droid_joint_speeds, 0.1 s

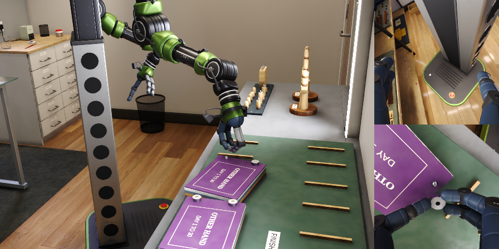R joints 62 0 81 -18 -44 -151, 260 -615 70, 0 0 -100, -14 99 0, 14, tips 0 -16 129, 12 14 131, -12 16 130. L joints -1 -31 92 0 -101 -73, 78 136 35, -36 -62 -70, -58 74 -35, 126, tips 0 75 145, 12 -74 147, -12 -74 147. Torso joints 836. Base. Camera -107 -1707 612, 20 91 -37, 97 -23 -4

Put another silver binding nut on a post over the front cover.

[0.00, -0.02, 0.03, 0.00, -0.01, 0.00, 0.91, 0.000, 0.000, 0.000, 0.000, 0.000, 0.000, 0.000, 0.000, 0.000, 0.04, 0.00, 0.00, -0.02, 0.01, -0.04, 0.00, 0.000, 0.000, 0.000, 0.000, 0.000, 0.000, 0.000, 0.000, 0.000, 0.000, 0.000, 0.000, 0.00]
